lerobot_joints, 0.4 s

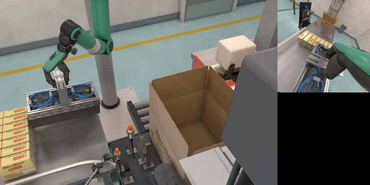R joints 36 1 137 -26 -114 42, 373 -293 255, 7 9 -99, -4 -99 -9, 15, tips 21 38 153, 30 76 153, 7 70 153. Camera 1384 -224 1043, -70 22 -68, 33 94 -4
{"j1.pos": 36.1, "j2.pos": 0.9, "j3.pos": 137.3, "j4.pos": -26.4, "j5.pos": -114.1, "j6.pos": 41.8, "grip.pos": 12, "thumb_x.pos": 20.8, "thumb_y.pos": 37.8, "thumb_z.pos": 153.0, "index_x.pos": 30.3, "index_y.pos": 75.6, "index_z.pos": 153.5, "middle_x.pos": 6.7, "middle_y.pos": 70.0, "middle_z.pos": 153.3}

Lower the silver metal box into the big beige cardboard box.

{"j1.pos": 31.5, "j2.pos": 6.8, "j3.pos": 139.9, "j4.pos": -25.4, "j5.pos": -114.8, "j6.pos": 30.4, "grip.pos": 0, "thumb_x.pos": 25.6, "thumb_y.pos": 73.0, "thumb_z.pos": 139.4, "index_x.pos": 29.7, "index_y.pos": 54.3, "index_z.pos": 145.7, "middle_x.pos": 6.6, "middle_y.pos": 61.4, "middle_z.pos": 149.6}
